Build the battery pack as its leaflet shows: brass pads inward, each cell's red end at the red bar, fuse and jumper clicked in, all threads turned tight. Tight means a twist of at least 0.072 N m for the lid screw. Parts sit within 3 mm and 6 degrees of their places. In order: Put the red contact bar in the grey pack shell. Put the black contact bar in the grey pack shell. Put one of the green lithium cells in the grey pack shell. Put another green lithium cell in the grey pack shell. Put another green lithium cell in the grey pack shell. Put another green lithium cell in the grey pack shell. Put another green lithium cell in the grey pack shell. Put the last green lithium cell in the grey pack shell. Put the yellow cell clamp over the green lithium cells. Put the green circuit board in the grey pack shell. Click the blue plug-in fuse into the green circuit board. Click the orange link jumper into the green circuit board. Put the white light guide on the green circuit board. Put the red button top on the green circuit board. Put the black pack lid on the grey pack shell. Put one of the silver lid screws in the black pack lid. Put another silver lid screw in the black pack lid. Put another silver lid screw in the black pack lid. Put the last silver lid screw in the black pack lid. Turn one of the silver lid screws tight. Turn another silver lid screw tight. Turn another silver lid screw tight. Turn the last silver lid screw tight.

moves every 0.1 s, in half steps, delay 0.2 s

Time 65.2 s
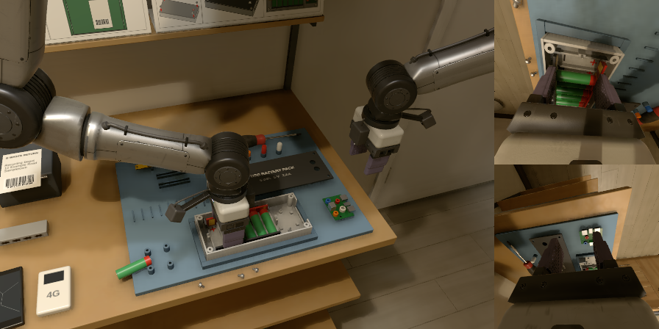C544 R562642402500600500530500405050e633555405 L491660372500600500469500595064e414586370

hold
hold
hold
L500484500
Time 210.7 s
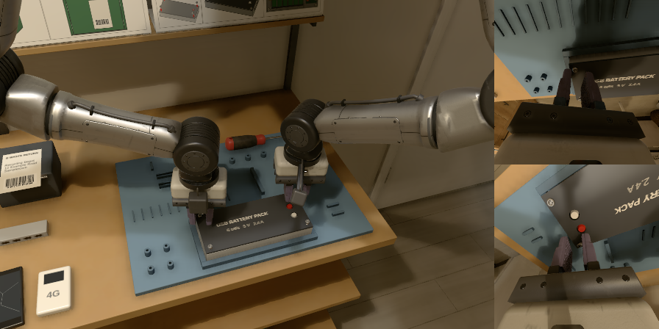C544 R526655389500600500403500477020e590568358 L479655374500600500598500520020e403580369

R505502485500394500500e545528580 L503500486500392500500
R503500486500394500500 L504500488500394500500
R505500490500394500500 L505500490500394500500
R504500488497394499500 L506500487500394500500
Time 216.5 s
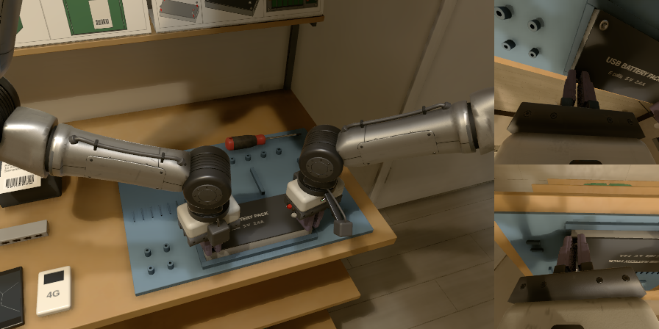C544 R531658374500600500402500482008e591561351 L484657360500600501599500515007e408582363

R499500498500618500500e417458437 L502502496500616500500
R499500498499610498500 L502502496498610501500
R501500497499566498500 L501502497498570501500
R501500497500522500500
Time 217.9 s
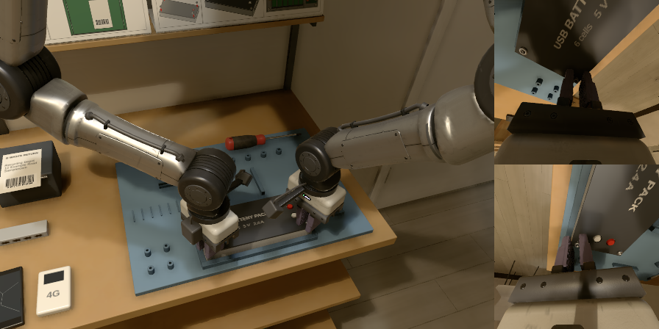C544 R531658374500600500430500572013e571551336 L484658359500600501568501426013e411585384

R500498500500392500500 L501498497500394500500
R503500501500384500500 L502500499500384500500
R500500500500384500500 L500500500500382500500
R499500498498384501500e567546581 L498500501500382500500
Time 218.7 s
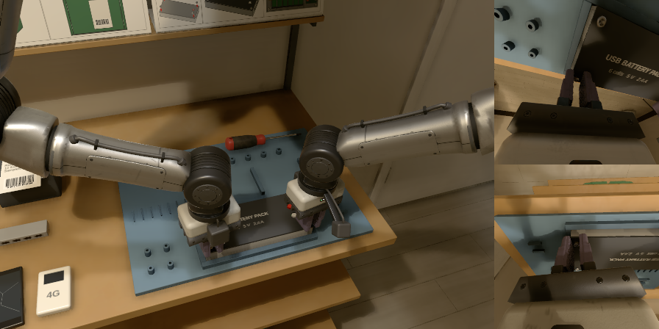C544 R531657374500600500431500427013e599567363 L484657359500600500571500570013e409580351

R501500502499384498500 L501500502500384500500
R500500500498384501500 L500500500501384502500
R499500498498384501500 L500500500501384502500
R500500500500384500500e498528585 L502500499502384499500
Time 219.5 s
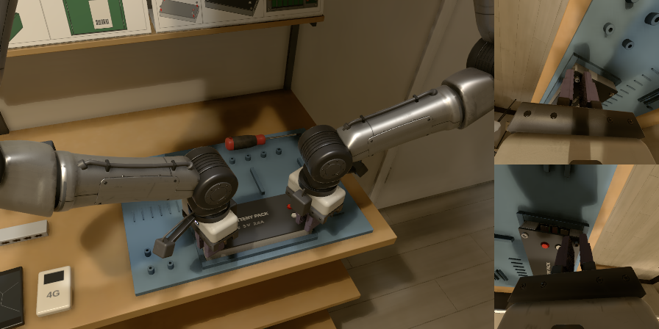C544 R531657374500600500586500449013e602580399 L484657359500600500416500554013e423571323

R500500500500382500500 L499500498500384500500e564470449
R498500501500382500500 L500500500500384500500
R498500501498384501500 L501500502500384500500
R500500500497384499500 L502498499500384500500e589462464
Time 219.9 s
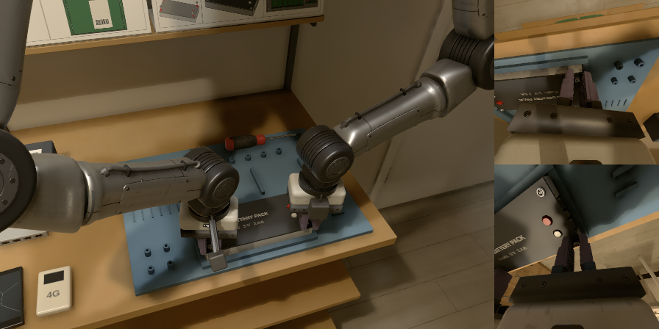C544 R531657374500600500597500525013e597584414 L484657359500600500402500479013e438564311

R500500500499384498500 L500500500500384500500
R498502501500384500500 L498502501501384502500
R500502500500410500487 L500502500501410502487e583472492
R501502502500458500500 L502500499500458500500
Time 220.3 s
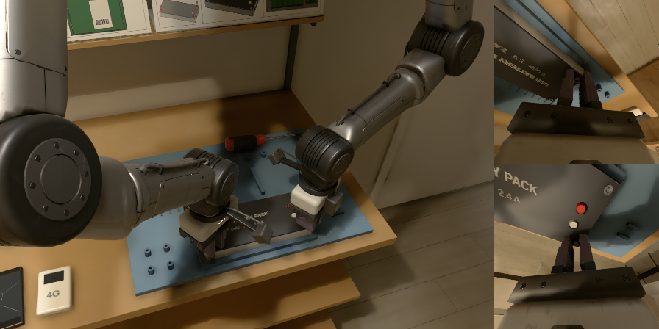C544 R531657374500600500531500595013e586586429 L484657359500600500466500406013e459556305

hold
R499500498 L500500500
hold
hold
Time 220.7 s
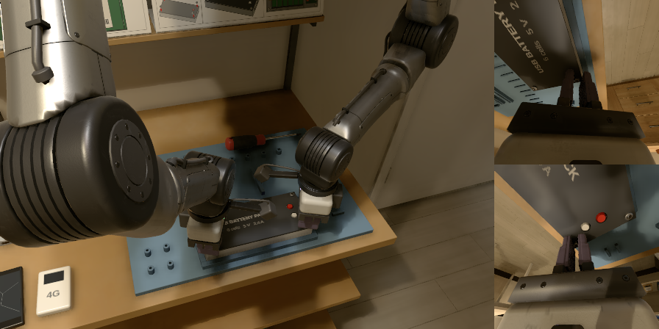C544 R531658374500600500513500599008e583587432 L484658359500600500484500401009e463554304

R500500500500526500500 L503500501500528500500
R499500498500574500500 L503500501500574500500
R499500498500608500500 L503500501500606500500
R499500498500616500500 L503500501502616499500e396540527
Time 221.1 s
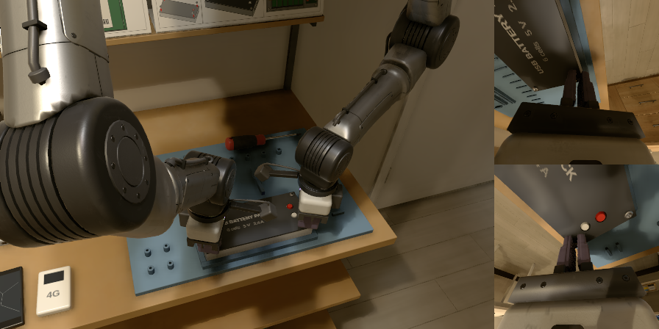C544 R531658374500600500538500592008e587586428 L484657359500600500459500409007e457556305

R499500498500618500500 L503500501502620499500
R500500500500616500500 L503500501500618500500
R500500500500618500500 L503500501500618500500
R500500500500618500500 L502500499500618500500e423534554
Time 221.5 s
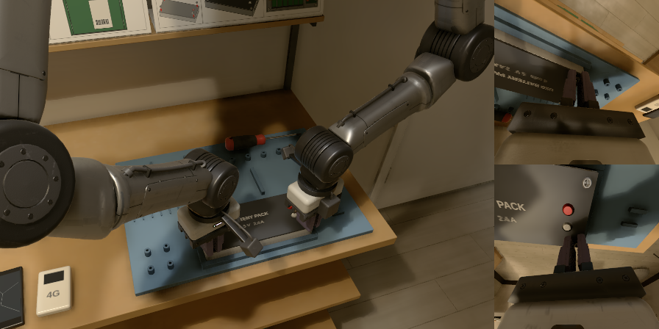C544 R531658374500600500592500539008e598584413 L484657359500600500407500464007e436564312

R500500500500618500500 L502500499500618500500
R500500500500616500500 L502500499500616500500
R500500500502616499500 L500500500500616500500
R500500500502618499500e507478429 L500500500500618500500
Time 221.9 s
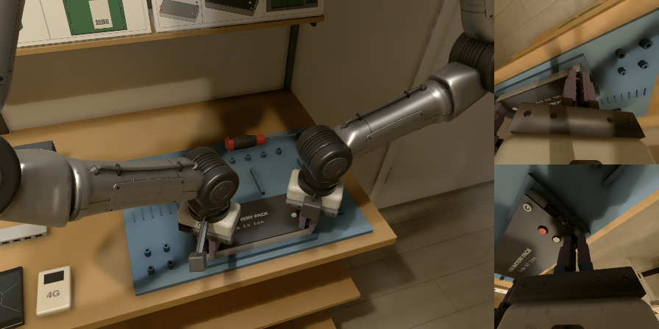C544 R531658374500600500582500443008e603579397 L484657359500600501420500560007e422571324

R500500500500618500500 L500500500500616500500
R500500500500616500500 L500500500501616502500
R500500500500616500500 L500500500501618502500e469524570
R500500500500616500500 L500500500500616500500
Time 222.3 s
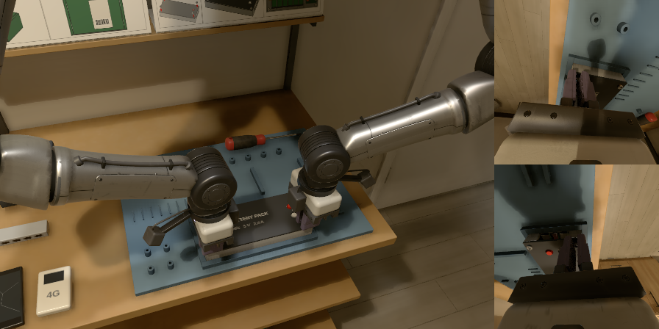C544 R531658374500600500506500400008e603574380 L484658359500600500497500600007e413576338

R500500500500618500500 L500500500500616500500
R500500500500618500500 L500500500500616500500
R499500498500616500500e462464422 L501500502500616500500
R499500498500616500500 L501502502500616500500
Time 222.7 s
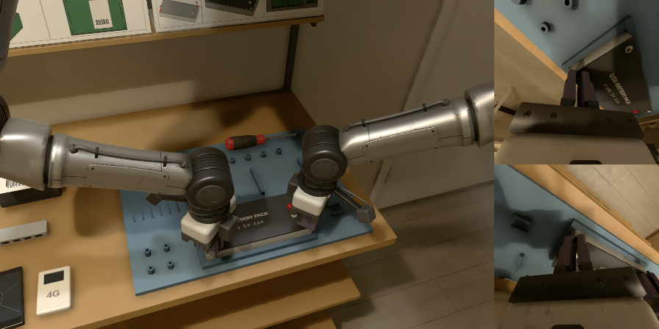C544 R531658374500600500426500433008e598566362 L484658359500600500576500565007e408580354

R499500498500616500500 L501500502500618500500
R499500498500616500500 L501500502502616499500e503514586
R499500498500616500500 L501500502502616499500
R499500498499616498500e414460441 L501500502500616500500
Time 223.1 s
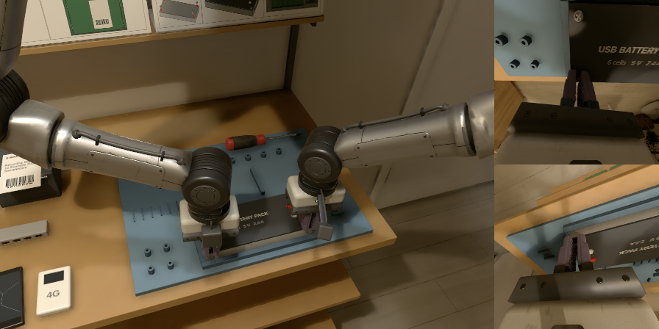C544 R531658374500600500401500516008e585558345 L484658359500600500598500481007e408583371

R499500498499590498500 L501502502500590500500
R499500498500542500500 L501502502500542500500
L503502501500510500500
hold
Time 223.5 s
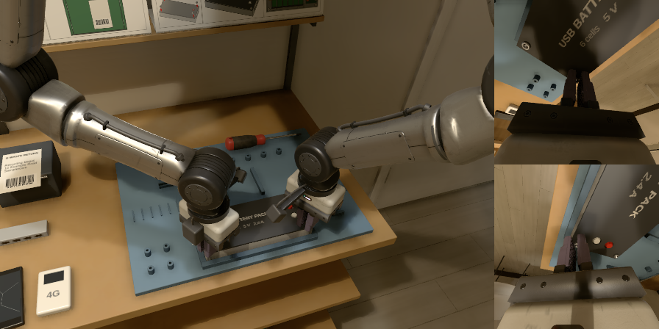C544 R531658374500600500430500571008e571551336 L484658359500600500568500427007e411585385

hold
R499500498498498501510 L503502501500498500510
R499500498498498501505 L503502501500498500506
hold
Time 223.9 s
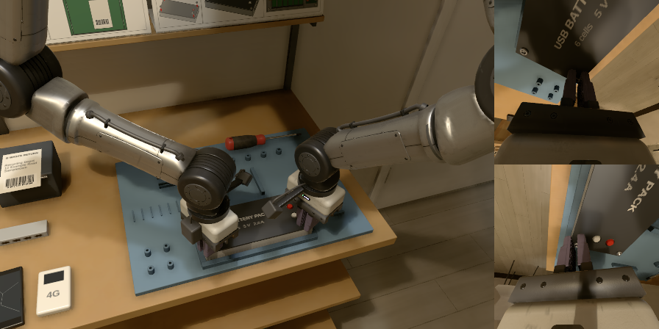C544 R531658374500600500430500572008e571551336 L484658359500600500567500426007e411585385

hold
R498498501500472500500 L503498501500472500500
R498496501500426500500 L503496501500424500500
R500496500500394500500 L502496499500392500500
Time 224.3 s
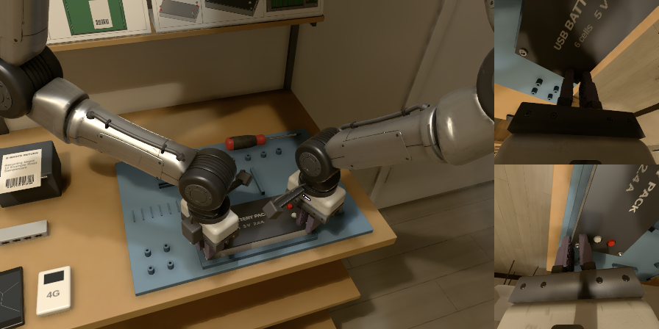C544 R531658374500600500424500565013e573552337 L484658359500600500573500432013e411585383

R500500500500384500500e585544569 L500498500502384499500
R499502503500382500500 L498500501502382499500
R501500502498382501500 L498500501500382500500
R500500500498384501500 L500500500500382500500
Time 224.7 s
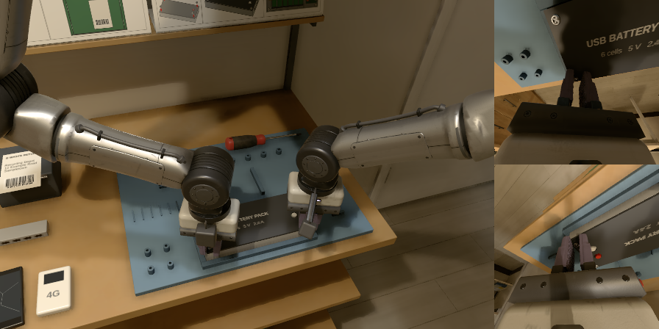C544 R531657374500600500401501486013e591561350 L484657359500600500599500510013e408582365

R500500500500384500500 L500500500502384499500
R500500500500384500500e536540589 L500500500500384500500
R500502500498384501500 L500500500500384500500e518484436
R501502502498384501500 L501500502500384500500
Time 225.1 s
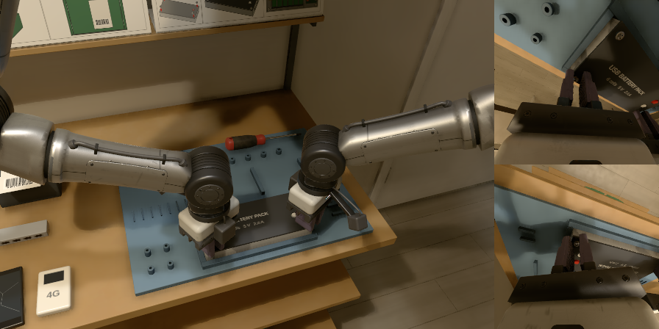C544 R531657374500600500449500414013e601569368 L484657359500600500554500584013e410579348

R500500500500384500500 L500500500500384500500
R499500498500384500500 L499500498500384500500
R500500500499384498500 L500500500501382502500
R499500503499382498500 L501500502500382500500e541478442
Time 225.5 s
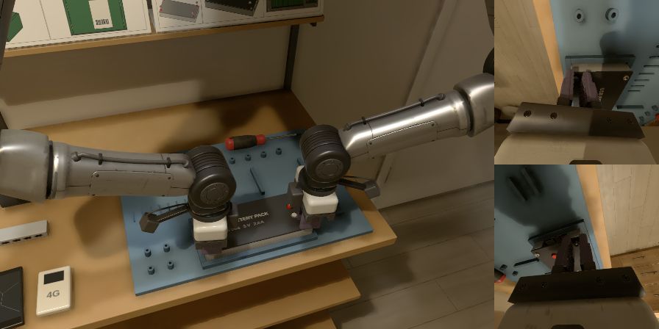C544 R531657374500600500545500411013e604576386 L484657359500600500458500591013e415575333

R498500501498382501500 L500500500500384500500
R500500500498384501500 L500500500500384500500
R502500499500384500500 L502500499500384500500
R499500498500384500500 L500500500501384502500e566470448
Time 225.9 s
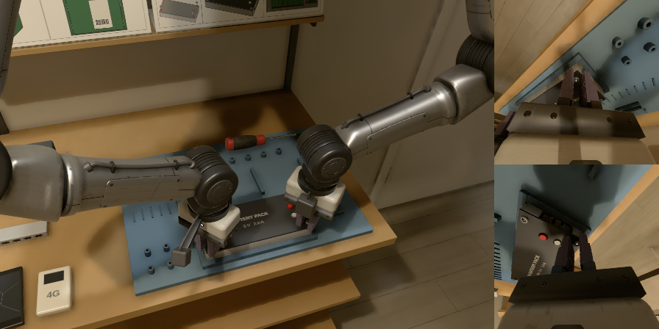C544 R531657374500600500598500480013e602581403 L484657359500600500403500523013e426569320

R497500499500384500500 L498498501501384502500
R498500501499384498500 L500498500502384499500
R500500500499384498500 L502500499502384499500e589464464
R500502500498382501500 L500502500500382500500
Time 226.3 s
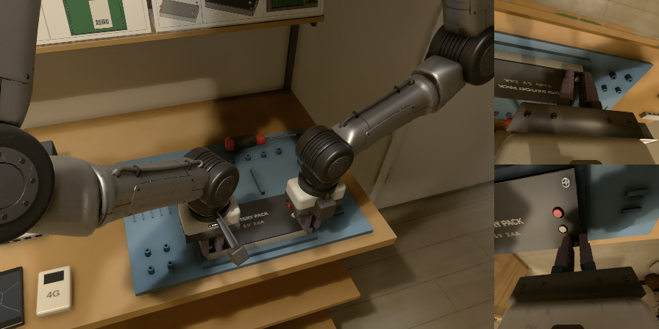C544 R531657374500600500584500555013e595585418 L484657359500600500415500448013e442562309

R498504501498384501500e441510571 L499502503500384500500
R501504502499410498487 L500502500500410500487
R501502502499458498500 L499502498500458500500
R499500498500490500500
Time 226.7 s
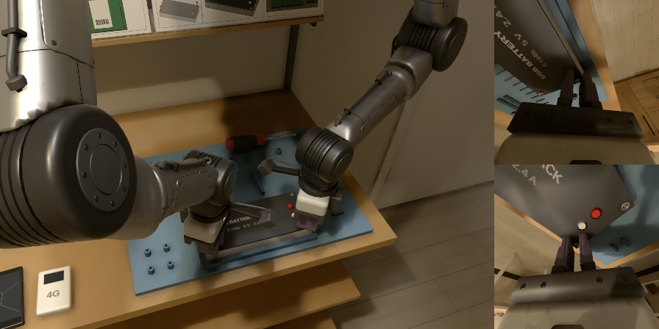C544 R531658374500600500517500599013e584587432 L484658359500600500480500402013e462555304

hold
hold
hold
R500500500500528500500 L501500502500526500500
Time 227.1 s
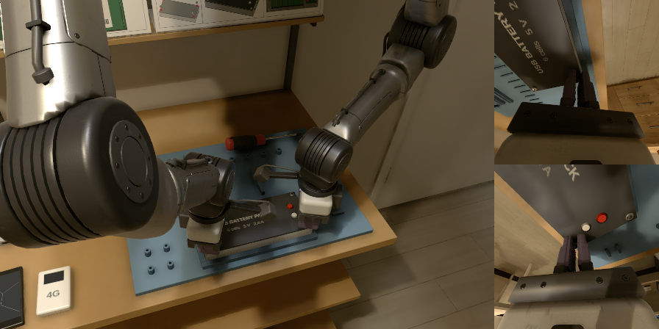C544 R531658374500600500513500599008e583587432 L484658359500600500484500401008e463554304

R499500498500576500500 L504500502501574502500e429526508
R499500498500608500500 L504500502501608502500
R499498498500616500500 L503500501500618500500
R500500500500616500500 L503500501499618498500
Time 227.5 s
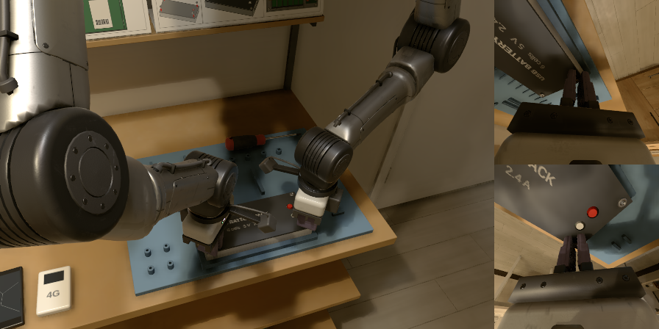C544 R531658374501600500558500582008e590586424 L484658359499600500440500420008e451559306

R500500500501618502500 L503500501499618498500e407538544
R500500500501618502500 L503500501500618500500
R500500500500616500500 L502500499500618500500
R500500500500616500500 L502500499500616500500
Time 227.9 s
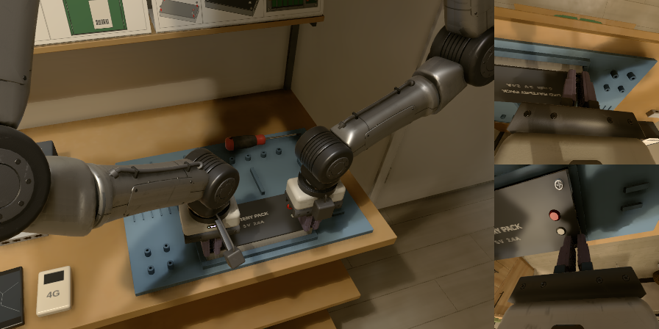C544 R531658374500600500600500506008e599583409 L484658359499600500400499497008e432567315

R500500500500618500500 L502500499500616500500e438528562
R500500500500616500500 L500500500500616500500
R500498500500616500500 L500500500500618500500
R500498500500616500500 L500498500500616500500
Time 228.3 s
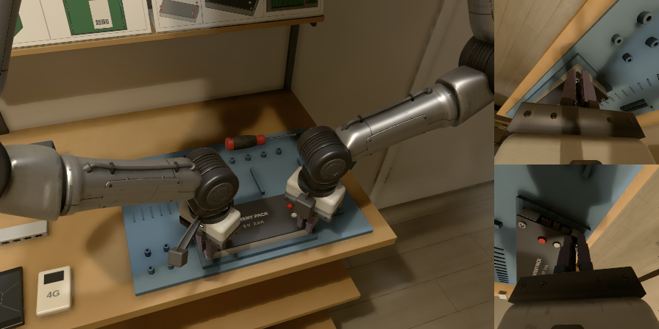C544 R531658374500600500567500426008e603578393 L484658359500600500435500576008e419573329

R500500500500618500500 L500500500500616500500
R500500500500618500500e492472424 L500500500500618500500
R500500500500616500500 L500500500500618500500
R499500498500616500500 L500500500500616500500
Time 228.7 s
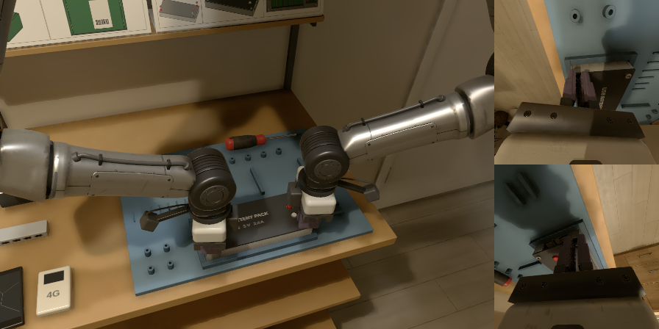C544 R531658374500600500484500401008e603572376 L484658359500600500519500598008e412578342

R499500498500618500500 L500500500500616500500e484518575
R499500498500618500500 L501500502500618500500
R499500498499616498500e453464423 L501500502500616500500
R499500498500616500500 L501500502502616499500
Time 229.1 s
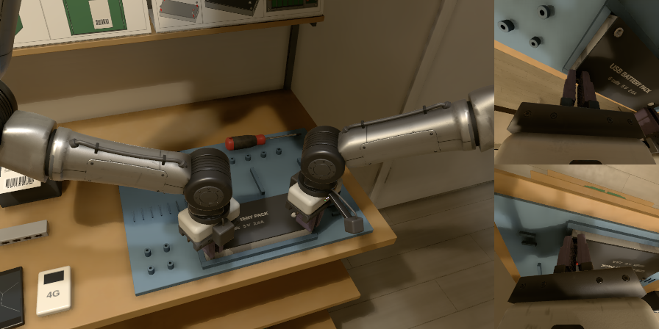C544 R531658374500600500413500451008e596564357 L484658359500600500589500546008e408581359

R499500498500616500500 L501498502502616499500
R499500498500616500500 L501498502500616500500
R499500498500618500500e414458441 L501500502500618500500
R499500498500590500500 L501500502500590500500
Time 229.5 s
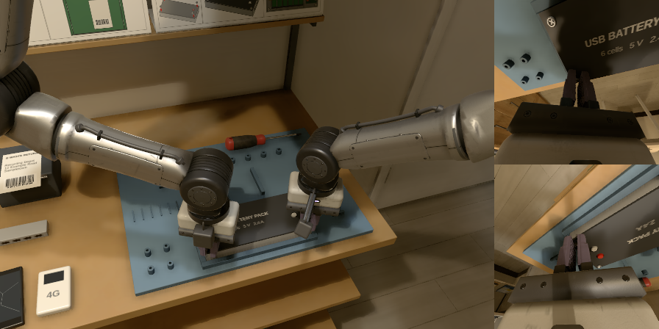C544 R531658374500600500412500547008e580555341 L484658359500600500587500450008e409584376

R500500500500542500500 L503500501500542500500
L503500501500510500500
hold
hold
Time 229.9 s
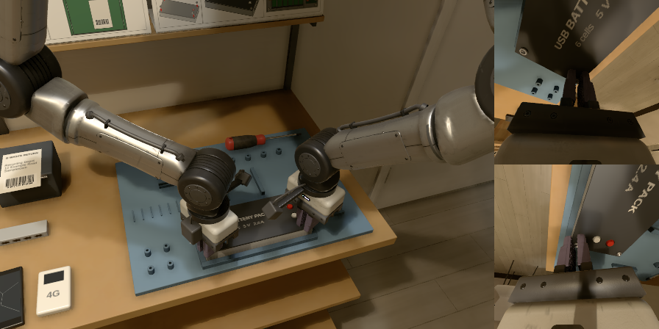C544 R531658374500600500430500572008e571551336 L484658359500600500567500426008e411585385

hold
hold
L506500501
hold
hold
L503500501
hold
L503500501500500500500
hold
L500500500
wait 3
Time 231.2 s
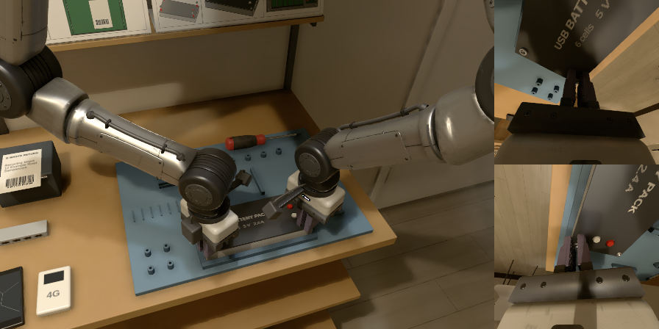C544 R531658374500600500430500571008e571551337 L484658359499600500568500426008e411585385

R500498500500500500510 L500500500500500500510
R500498500500500500505 L500500500500500500505
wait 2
R500500500500490500500 L502500499502488499500
R500498500500446500500 L504496500502446499500
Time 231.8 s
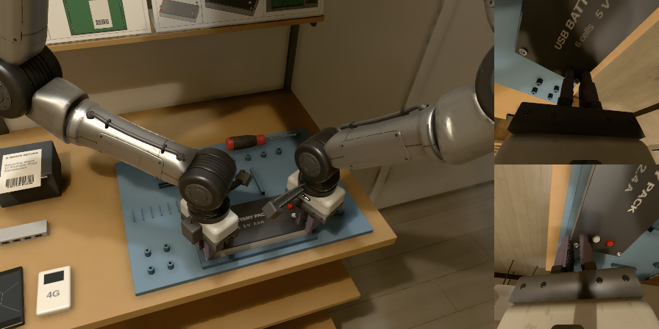C544 R531658374500600500430500571018e571551336 L484658359499600500568500426013e411585385

R500496500500404500500 L506494501499404498500
R502498499500386500500e589542564 L503496501499384498500
R500500500498384501500 L500500500500382500500
R502500499497382499500 L502500499500384500500
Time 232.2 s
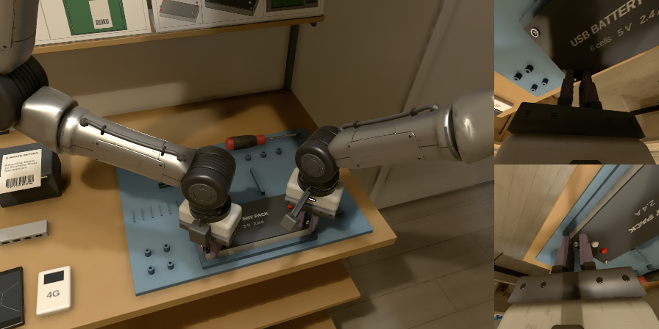C544 R531657374500600501402500518013e585557345 L484657359500600500598500479013e408583371

R502500499499382498500 L500500500500384500500
R500502500500384500500 L500500500502382499500
R501502502498384501500e540540588 L500500500501382502500
R501500502498384501500 L500500500500384500500
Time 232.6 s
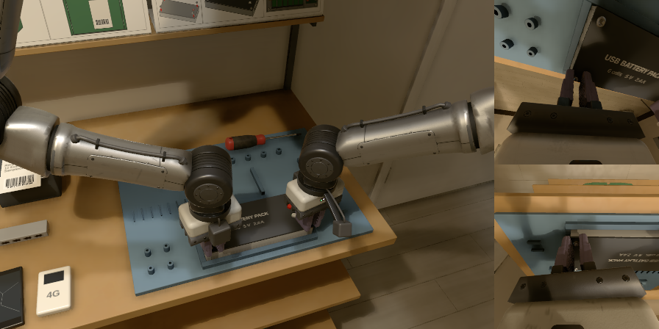C544 R531657374500600500425500434013e598566361 L484657359501600500577500564013e409580353

R501500502500384500500 L501500502500384500500e521484436
R499500498500384500500 L499500498500384500500
R499500498498384501500 L500500500500384500500
R500500500498382501500 L502500499500382500500
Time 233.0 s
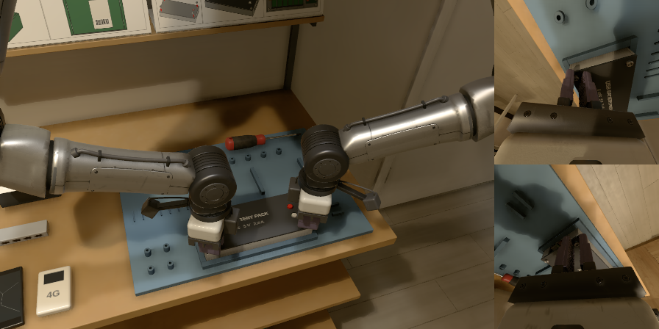C544 R531657374500600500515500401013e604574380 L484657359500600500488500599013e413576338

R501500502500382500500 L500500500500382500500
R500500500500384500500 L500500500501384502500e544476443
R498500501499384498500 L500500500501384502500
R499502503499384498500e475522578 L501500502500384500500
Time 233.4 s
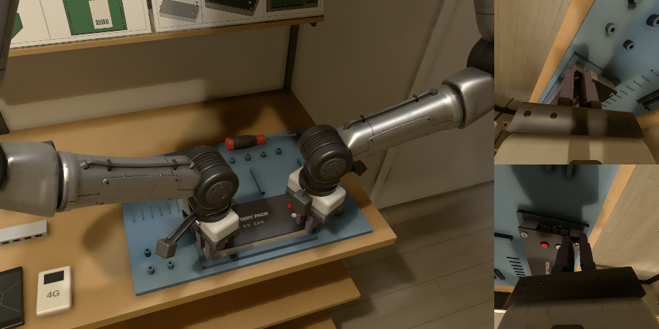C544 R531657374500600500587500451013e603579397 L484657359500600500415500552013e422571324

R500500500500384500500 L500500500502384499500
R499500498498384501500 L500500500502384499500
R499500498497384499500 L502500499500384500500e579466456
R498500501500384500500 L500498500500384500500
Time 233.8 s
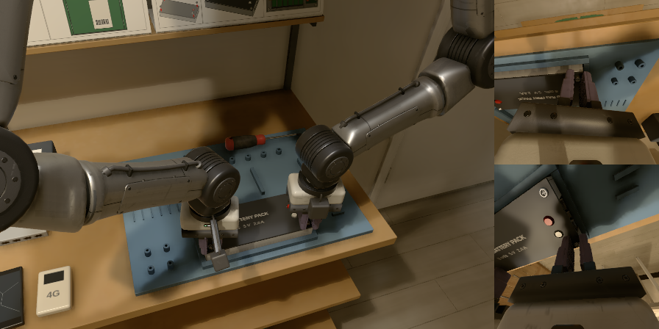C544 R531657374500600500593500537013e597583413 L484657359500600500406500466013e436564312

R499500503500384500500 L501500502500384500500
R502502499499382498500 L502502499500382500500e602464477
R500504500500394500487 L500504500500394500487
R498504501498438501500 L498502501500438500500
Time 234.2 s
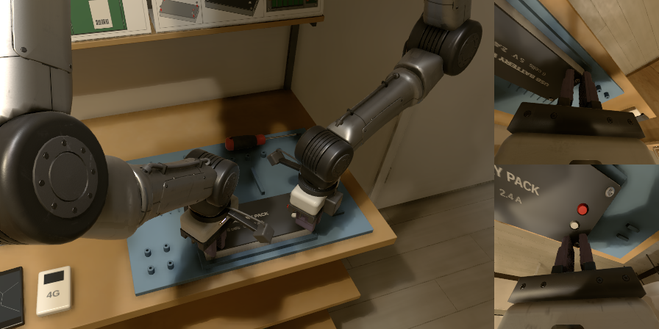C544 R531658374500600500530499595013e587586428 L484658359500600500467500406013e457556305

hold
R501500497499498498500 L500500500501498502500
hold
hold
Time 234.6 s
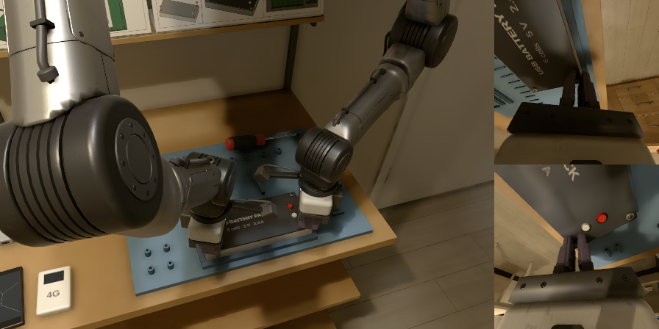C544 R531658374501600500513500599008e583587432 L484658359500600500484500401008e465554305

R500500500500512500500 L501500502500512500500
R500500500500556500500 L501500502500556500500
R500500500500598500500 L501500502500598500500e405534511
R499500498500614500500 L502500503500614500500
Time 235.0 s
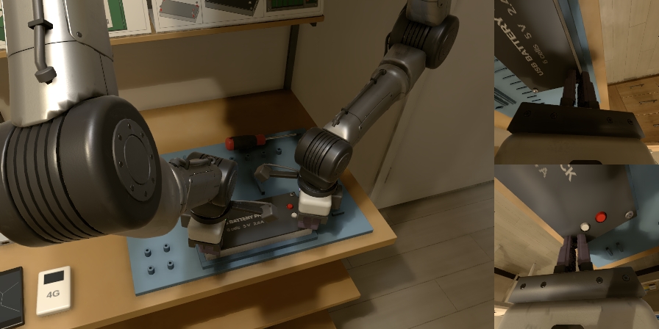C544 R531658374501600500531500595008e586586429 L484658359499600500466500406008e460555305

R498500501500616500500 L502500503500618500500
R500500500500618500500 L504500502501618497500e405538540
R500500500500618500500 L504500502501618497500
R500500500502618499500 L504500502500620500500
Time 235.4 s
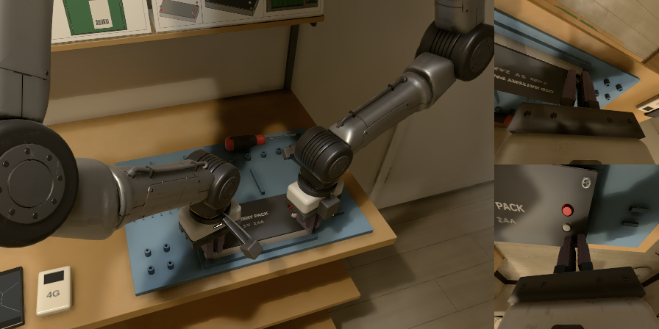C544 R531658374500600499593500537008e597584415 L484658359499600500406500465008e438564311

R500500500502618499500 L505500504500620500500
R500500500500618500500 L505500504502618499500e435532561
R500500500500618500500 L505500504501618497500
R500500500500618500500e509480430 L507500503499618498500
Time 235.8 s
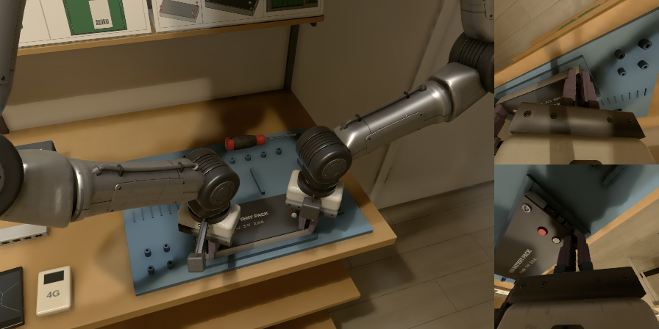C544 R531658374500600500581500441008e602580399 L484658359499600500421499561008e423571323

R500500500500616500500 L507500503502618499500
R500500500500616500500 L507500503502618499500
R500500500500618500500 L507500500499618498500
R500500500500618500500 L507500500499618498500
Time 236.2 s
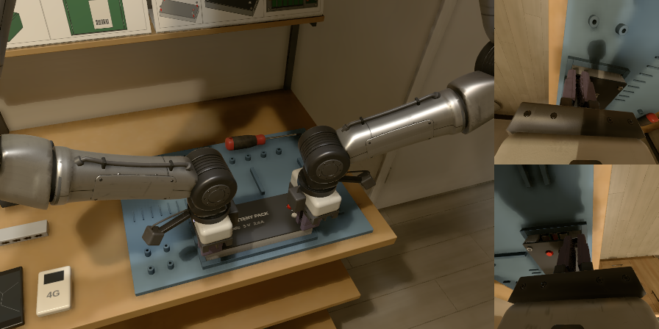C544 R531658374500600500505500400008e604575382 L484658359499600500498500600008e414576337

R500500500500618500500 L507500500501620497500
R500500500500616500500e473468422 L507500500499618498500e481520577
R500500500500616500500 L507500500499618498500
R500500500500616500500 L506500498499618498500
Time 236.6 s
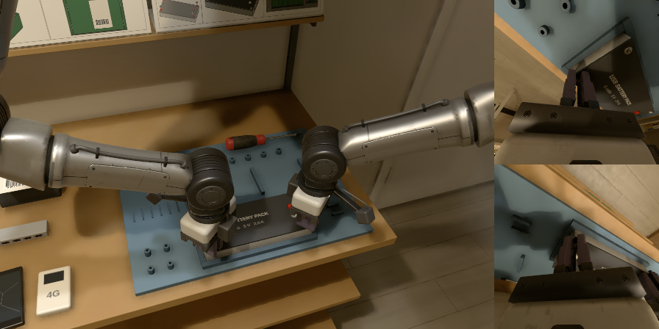C544 R531658374500600500425500434008e599567364 L484658359499600500577501564008e409580352

R500500500500618500500 L506500498501618497500
R499500498500618500500e435460425 L506500498499618498500
R499500498499616498500 L506500498500618500500
R499500498499616498500 L505500497499618498500
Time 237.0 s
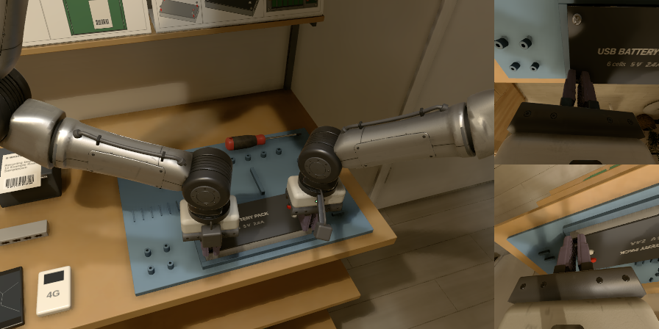C544 R531658374500600500400500507008e587559347 L484658359499600500600501491008e408583369

R499500498500606500500e417464449 L503500498499608498500e518508586
R499500498500562500500 L503500498499566498500
R499500498500518500500
R499500498500502500500
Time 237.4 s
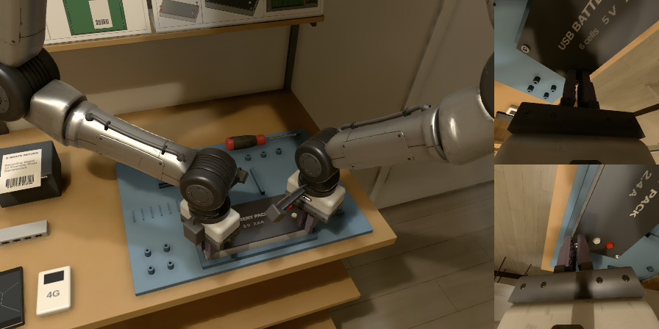C544 R531658374500600500429500571008e572552337 L484658359500600500569500427008e412585385

hold
R499500498500500500510 L502500499500500500510
R499500498500500500505 L502500499500500500505
hold
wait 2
